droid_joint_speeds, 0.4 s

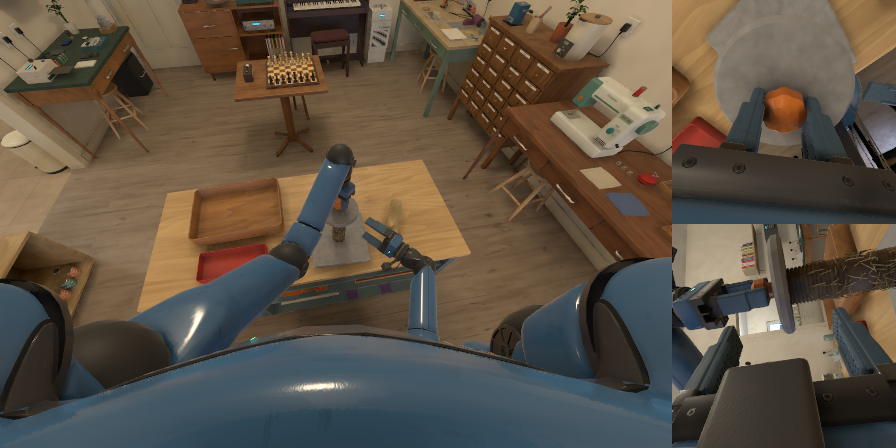R joints 18 -11 90 95 -66 -12, 490 -132 255, 67 75 0, 0 0 -100, 94. L joints -26 36 73 0 -109 164, 579 -31 292, 0 0 -100, -67 -74 0, 38. Torso joints 832. Base. Camera 98 -2 961, 51 -2 -86, -3 -100 0

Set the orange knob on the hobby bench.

[0.00, 0.00, 0.00, 0.00, 0.00, 0.00, 0.00, 0.00, 0.00, 0.03, 0.00, -0.04, 0.00, 0.69, 0.000, 0.000, 0.000, 0.000]
